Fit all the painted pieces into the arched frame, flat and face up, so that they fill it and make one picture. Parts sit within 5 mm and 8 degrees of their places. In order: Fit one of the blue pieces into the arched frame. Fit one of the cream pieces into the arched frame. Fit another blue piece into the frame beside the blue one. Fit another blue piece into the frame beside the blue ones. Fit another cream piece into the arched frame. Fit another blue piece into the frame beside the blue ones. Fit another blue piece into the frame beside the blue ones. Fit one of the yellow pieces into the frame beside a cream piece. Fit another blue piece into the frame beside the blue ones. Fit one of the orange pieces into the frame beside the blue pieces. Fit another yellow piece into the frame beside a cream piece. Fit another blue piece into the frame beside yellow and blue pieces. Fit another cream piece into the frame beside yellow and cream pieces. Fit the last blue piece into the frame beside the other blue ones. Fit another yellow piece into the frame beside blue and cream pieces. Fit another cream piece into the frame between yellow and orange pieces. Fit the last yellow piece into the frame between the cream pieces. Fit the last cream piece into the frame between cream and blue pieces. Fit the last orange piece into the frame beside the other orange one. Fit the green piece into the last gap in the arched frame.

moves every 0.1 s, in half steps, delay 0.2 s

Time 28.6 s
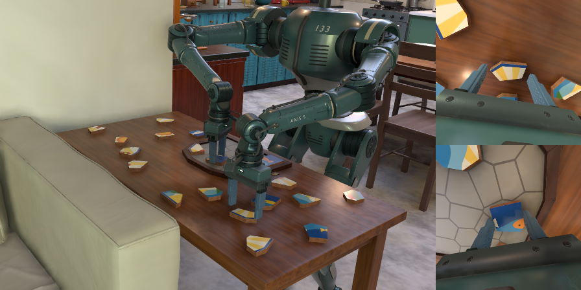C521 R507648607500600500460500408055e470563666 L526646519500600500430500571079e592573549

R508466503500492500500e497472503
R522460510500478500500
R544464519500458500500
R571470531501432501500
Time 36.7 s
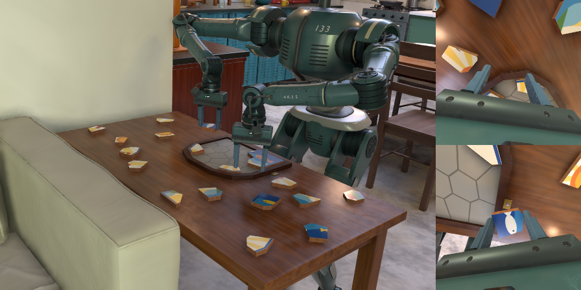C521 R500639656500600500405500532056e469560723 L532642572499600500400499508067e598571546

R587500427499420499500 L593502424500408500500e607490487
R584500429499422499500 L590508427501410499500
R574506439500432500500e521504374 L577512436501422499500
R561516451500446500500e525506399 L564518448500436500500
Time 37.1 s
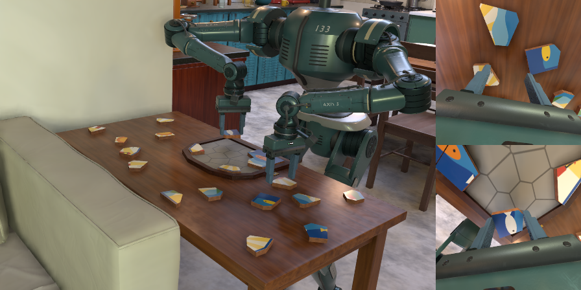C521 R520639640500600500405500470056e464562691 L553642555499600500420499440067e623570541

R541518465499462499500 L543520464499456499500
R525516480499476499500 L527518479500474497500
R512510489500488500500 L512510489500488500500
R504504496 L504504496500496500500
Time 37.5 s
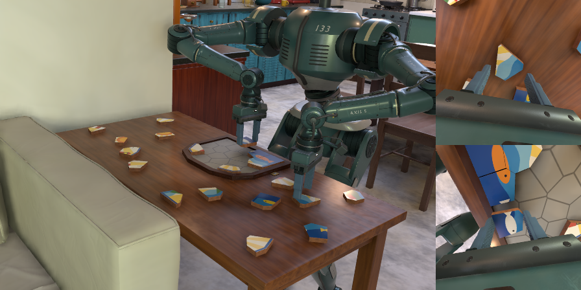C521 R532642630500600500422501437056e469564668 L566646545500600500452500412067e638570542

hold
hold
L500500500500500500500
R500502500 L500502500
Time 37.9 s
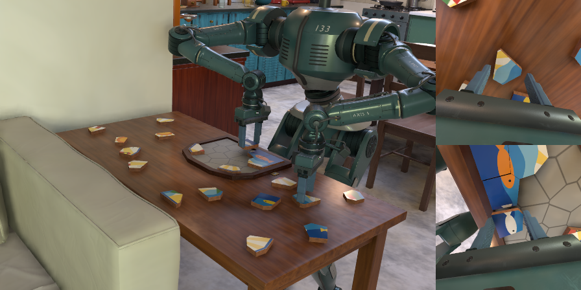C521 R533643629500600500424500434056e470565665 L567647544500600500455500411067e639571542

R497508500 L500506500
R497514500 L499512501500500500496
R500518500 L499514501
R503518500 L500514500
R503514500 L500510500
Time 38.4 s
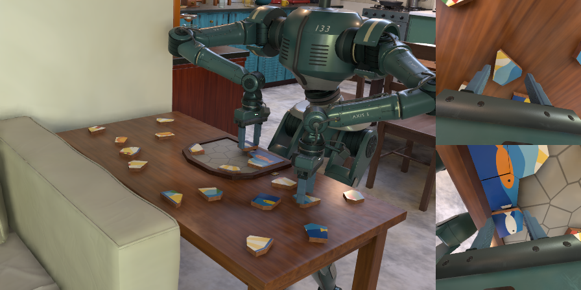C521 R533644629500600500424501435056e470566666 L567648544500600500455500410065e639571542

R504510499 L500506500
R503504500
hold
hold
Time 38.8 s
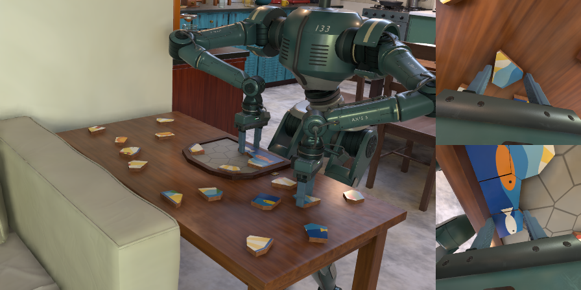C521 R533648629500600500424500435056e471568665 L567650544500600500455500410063e638572542

R500500500499500499510 L500500500500500500488
R500500500499500499507
R500502500500500500500
L500500500500500500494
R500492500 L500492500
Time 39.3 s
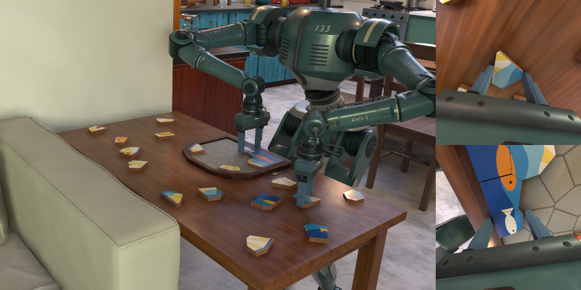C521 R533648629501600500424501435063e471568665 L567650544500600500455500411055e638572542

R500478500 L501478501500500497500
R494470505499506501500 L498466504499506499500
R482472516499514501500 L491460514500518500500
R464480532500528500500 L481462530500538500500
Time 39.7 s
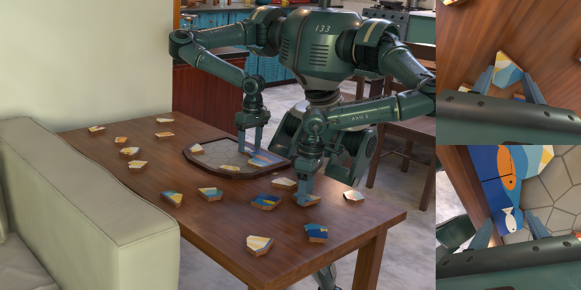C521 R533646629501600500424501435063e471567665 L567648544501600500455500410054e639571542

R445492550500546500500 L473468548500560500500e471490494
R429498564500560500500 L466478561500576500500e456492493
R420500572500568500500 L461488570500586500500e446496494
R417502575500570500500 L461496573500588500500e441500497
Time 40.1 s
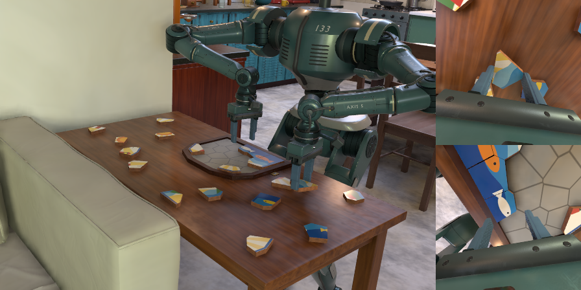C521 R526641636500600500412500452063e466565678 L563640551500600500432500426054e636569541

R417502575500570500500 L461500573501590499500e439502498
R415500576501570499500 L459500572501590501500e433504504
R415500576501570499500 L459500572501588501500e433502506
R415500576501572501500 L461498573500590500500
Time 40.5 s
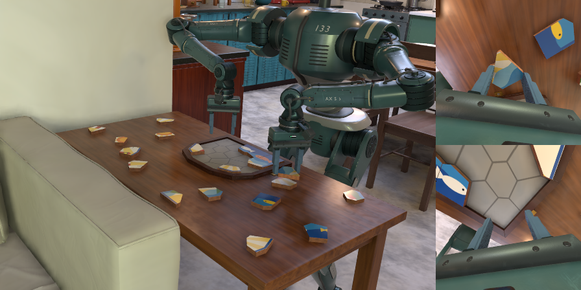C521 R507641652500600499400500504063e466562711 L554639567501600500401501486054e622569540

R415500576501572501500 L461500573500590500500
R417502575500570500500 L459500572501590501500
R417502575500570500500 L459500572501590501500
R415500576500570500500 L461500573500590500500e421492528
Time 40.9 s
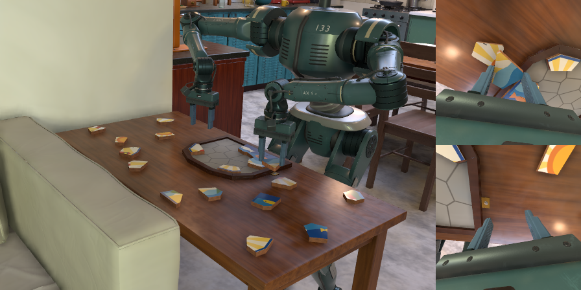C521 R489641669500600500417500556063e477560739 L545639583501600500415501552054e607569543

R415500576500570500500 L461500573500592500500
R417502575501570501500 L459500572501590501500
R420506572503568500500e529504523 L462504569501586501500
R429510564500560500500e519506512 L466510561501576501500
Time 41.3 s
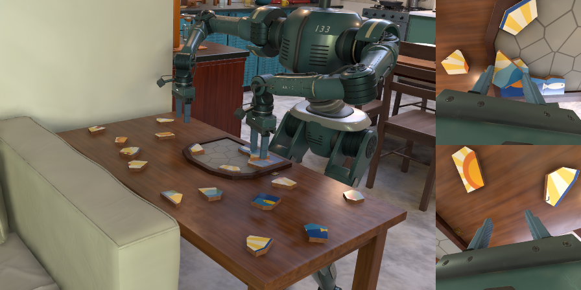C521 R470642686501600499458501591063e490559753 L536639599501600500468501595054e590569549

R445516550500546500500e507502505 L472516547500560500500
R461520535501532501500e499500499 L481518533500542500500
R476518519501518501500 L489518521501526501500
R488510508500510500500 L495510510501512501500
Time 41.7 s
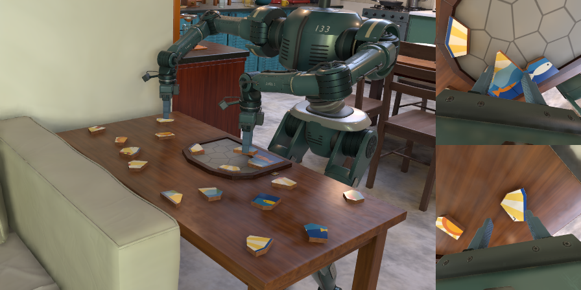C521 R454644700501600499503501600063e494559757 L528641612501600500525500597054e577570557

R497504506 L498504504500504500500
hold
R500500500
hold
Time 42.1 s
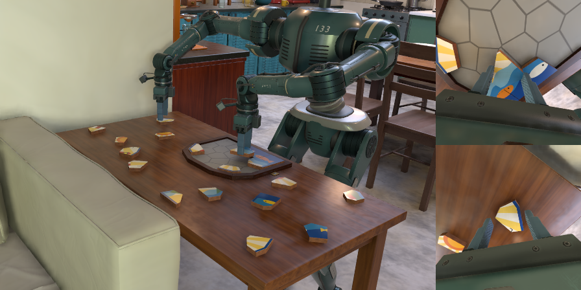C521 R451647703501600500512500599063e493559756 L527644615501600500537499593054e575571560

hold
R502504496 L499502499
R503510494501498501497 L499506499
R503512497 L500514500
R501512499 L500518500
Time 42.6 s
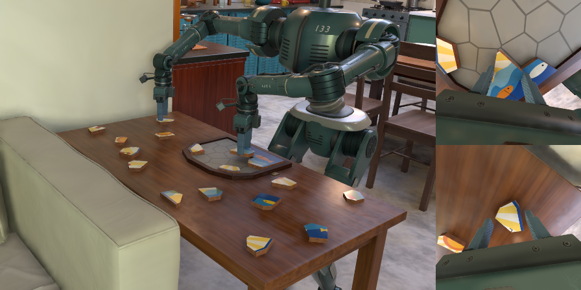C521 R451647702500600500512500599063e493559756 L527644615501600500537500593054e575571560

R499510499 L503514500
R499508499
hold
R501502501
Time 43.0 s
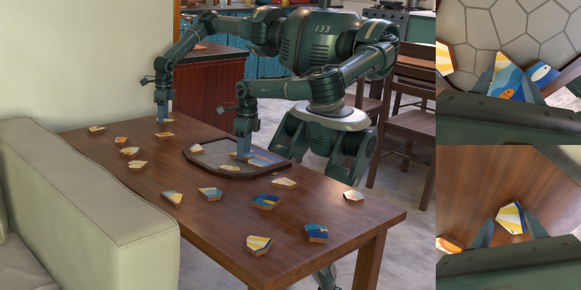C521 R451649702500600500511500599060e492559755 L527647615501600500537499593054e575573560

hold
hold
R500500500500500500488 L500500500500500500510
L500500500500500500508
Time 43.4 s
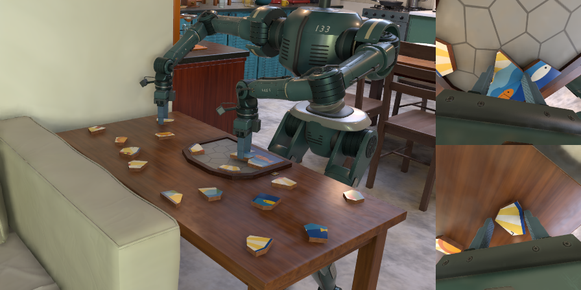C521 R451650702500600500511500599060e492559755 L527647615501600500537499593054e575573560

hold
R500500500500500500493
R500498500 L500498500
R500486500 L500486500499500501500
R500470497500498500500 L502474496500500503500
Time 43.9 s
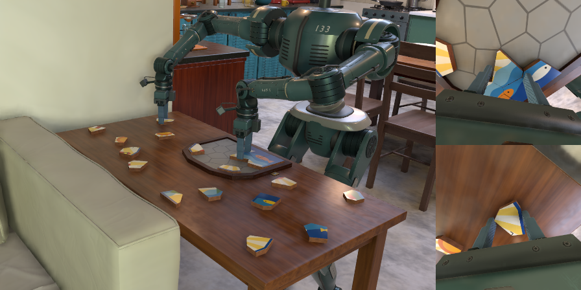C521 R451650702500600500511500599052e492559755 L527647615501600500537500593062e575573560

R509462483500490500500 L508472482500496503500
R519462464500476500500 L513478461500490500523
R533464435500456500500 L525488429500482500500
R547470406500440500500 L535496401500476500500e578484446
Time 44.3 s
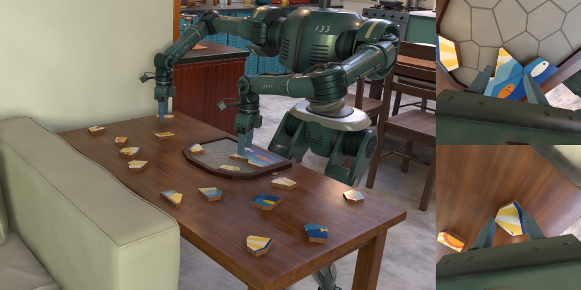C521 R452645700500600500508500600051e493559756 L528643613499600500535500593062e576571558

R558484388501428499500 L543500383500472500500e593484445
R562494380501422499500 L546500372500468500500e602484452
R563498382500422500500 L547502369501466499500e598484463
R563500379499420499500 L545502371500466497500
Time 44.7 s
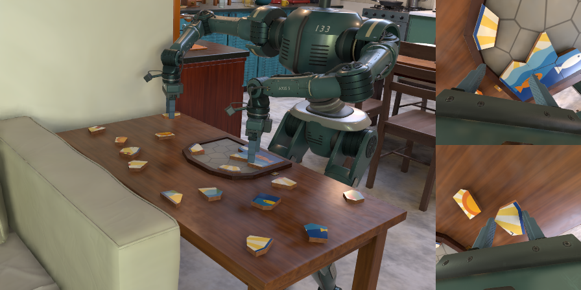C521 R462639681500600500465500594051e485559749 L535641593499600500519500598085e592567547

R564500377499420499500e436496378 L547502369499468499500
R564500377499420499500e446492368 L547500369500468500500
R563498379500420500500 L547500369500466500500
R563498379500422500500 L547500369499466499500
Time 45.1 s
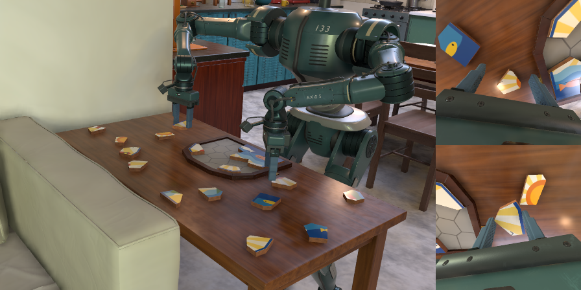C521 R476639655500600501418500557051e470559725 L546641564500600500493500600085e614565541

R563500379499422499500 L546500372499468499500
R564500380499420499500e504500361 L546502372500468500500e533494500
R561502383497422500500e518500365 L543504375500468500500
R555504391499428501500 L542506382499470501500
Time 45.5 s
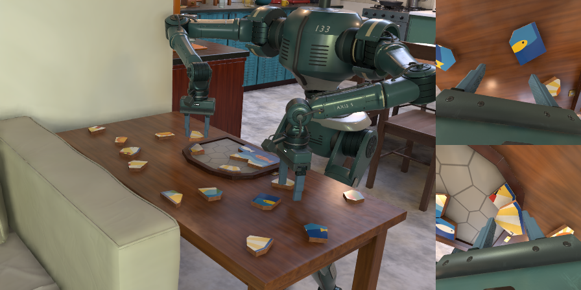C521 R490639628500600501400500499051e464559694 L556641535500600500468500595085e628564540

R549512410500442500500 L535514404499476499500
R538518431499456499500 L526520428499482499500
R524518455499470499500 L515518454500488500500
R511514477499484501500 L507514475499494501500
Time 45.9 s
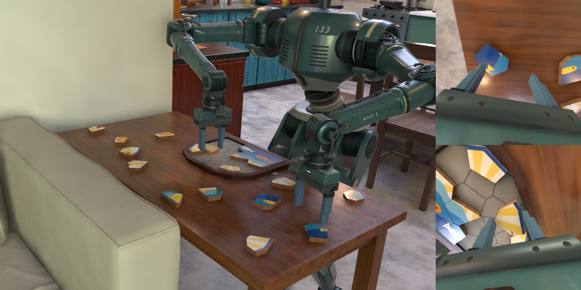C521 R503640604500600501415500448051e469560667 L566643510500600501448499585085e631565540

R505508490499492501500 L503508489
hold
hold
hold
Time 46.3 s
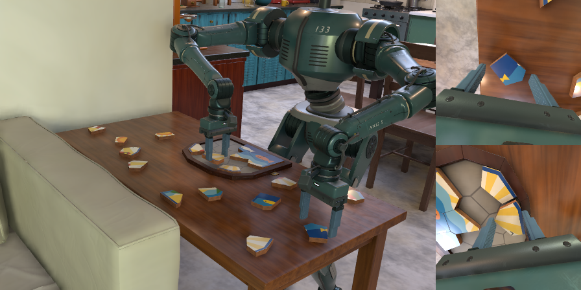C521 R507643598500600500424500435051e473563660 L568646503499600500443499582085e629567540

R497504500500502500500 L500504500499498499500
R497510500 L501510501500498497496
R499516501 L501516501
R500518500 L500516500
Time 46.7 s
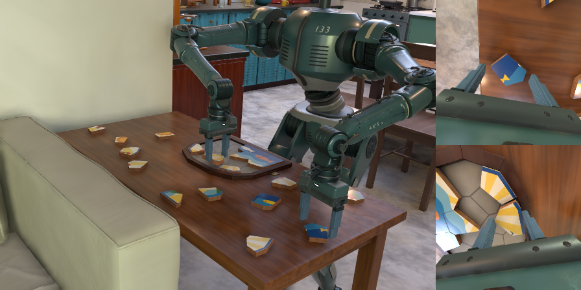C521 R506644598500600500424500435051e473563660 L568647503500600500442500582085e629567540

R500516497 L500512500
R500512494 L500508500
R499506496 L500504500
hold
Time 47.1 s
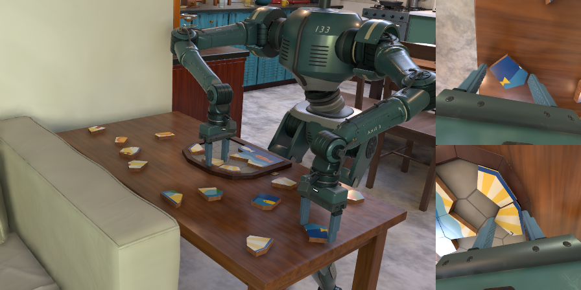C521 R506648597500600500424500435051e473565660 L569650503501600500442500581081e628569540

hold
R500500500
R500500500500500500510 L500500500500498500487
R500500500500500500507
hold
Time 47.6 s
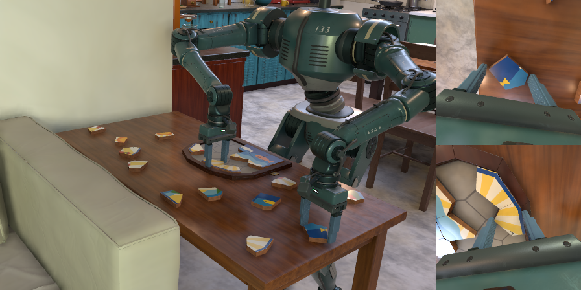C521 R506648597500600500424500435051e473566659 L569650503501600500442500581081e628569540

hold
R500498500 L500498500
R500486500 L500486500499500501495
R499472501 L499472501500502503500e510480499
R494468508500506500500 L495462515501514501500
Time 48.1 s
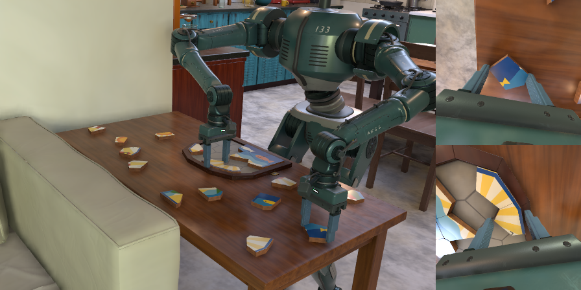C521 R506648597500600500424500435061e473565659 L569650503501600500441500581072e628569540

R486472518500514500492 L488460535500528500500
R477484534500526500500 L480466561499550499500
R468494545500536500500 L470470586500570500500
R460500555500544500500 L463484603500584500500
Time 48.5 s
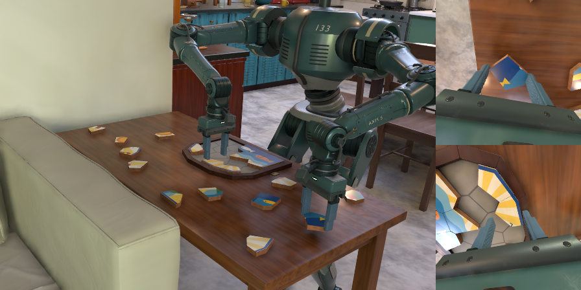C521 R505642599500600500421500439051e472562662 L567643506500600500451500587072e631565540

R456500559500546500500 L462496610500592500500e485492498
R454500560500548500500 L460500614500594500500e473490497
R456500561501548499500 L461498616500594500500
R457500560501548499500 L461498616500594500500
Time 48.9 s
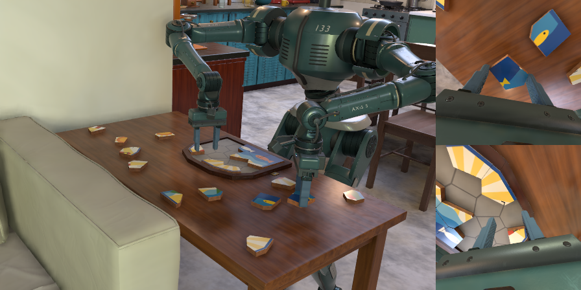C521 R496641610500600500406500467050e467561675 L560639528500600500510500599072e631562540

R456502559500546500500 L461500616500592500500
R454502560500548500500e496494568 L459500615500594500500
R457500560500548500500e499490568 L460500614500594500500
R456500561500548500500 L461500616500594500500e420500513
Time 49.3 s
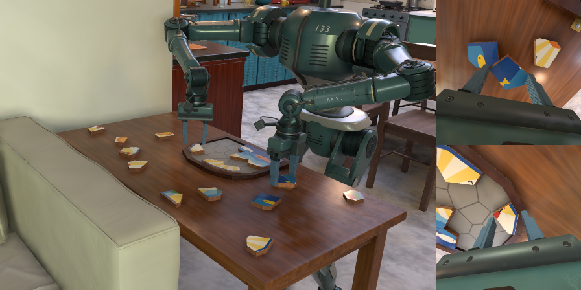C521 R486641623500600500400500503050e464560691 L551639554500600499574500567072e621563540

R454500560500546500500 L462500613500594500500e417500518
R454500560501546501500 L460498614501594501500e409502528
R457500560501548501500 L462500613500592500500e408502535
R457500560500548500500 L462500613500592500500e406502545
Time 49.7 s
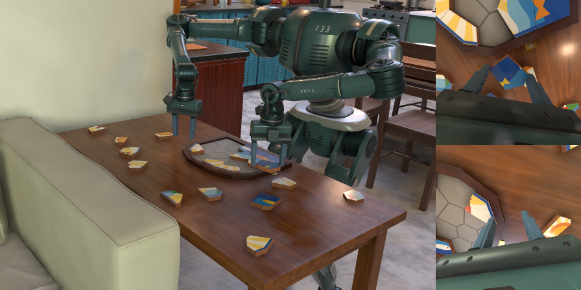C521 R476641637500600500408500539050e465559707 L542639579500600499600500501072e604563543

R456500559500546500500 L460500614500594500500e405502553
R457506557500546500500 L460500614501594501500e409502560
R459508553500544500500 L462500613501594501500
R465514545500534500500 L463500609501590501500
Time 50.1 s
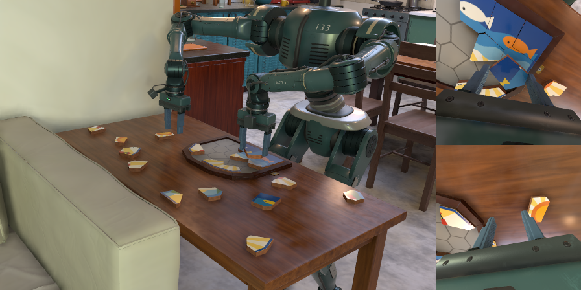C521 R467641650500600500428500570050e468558720 L533639604500600499576499435072e582564553

R474520534501526499500 L465506602500584500500
R485518522501518499500 L469512585500570500500
R491514511500510500500 L477518567501556501500
R497508506 L486518542501536501500
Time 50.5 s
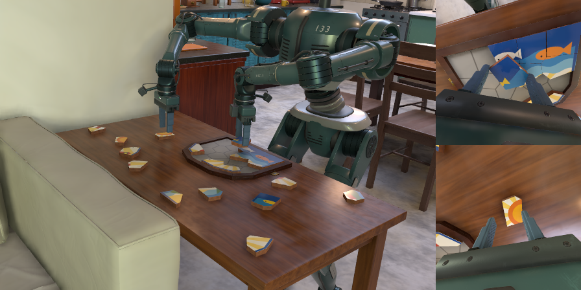C521 R459644660500600500450500587050e471560728 L524640628500600499517499401072e565565569

L493514522501518501500
R500500500 L495508510500508500500
L497502503500502500500
L500500500
